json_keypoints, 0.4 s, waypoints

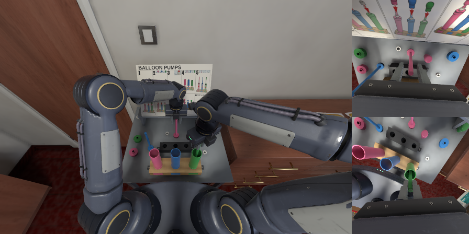R 274 -96 287, 0 0 -100, 50 -87 0, 11. L 483 -4 166, 0 0 -100, 0 -100 0, 36. Base. Camera 48 -1 744, 63 0 -78, 0 -100 0
{"right": {"points": [274.2, -96.1, 406.7, 266.0, -82.6, 286.7, 281.4, -109.3, 286.6]}, "left": {"points": [483.2, -4.5, 286.4, 483.2, -32.2, 166.4, 483.3, 23.6, 166.5]}, "base": [0.0, 0.0, 0.000]}

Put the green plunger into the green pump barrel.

{"right": {"points": [273.5, -95.6, 367.7, 268.3, -87.0, 247.7, 278.4, -104.2, 247.7]}, "left": {"points": [482.6, -5.0, 286.8, 483.2, -32.4, 166.7, 483.1, 23.4, 167.0]}, "base": [0.2, 0.0, 0.000]}
